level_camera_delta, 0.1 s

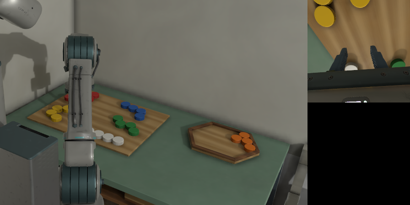R -228 830 1503, 4 100 -3, 69 0 73, 50. Base. Camera 901, 4 46 89, 100 -8 0

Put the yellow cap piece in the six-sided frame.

R445506507502508502500 B500500500
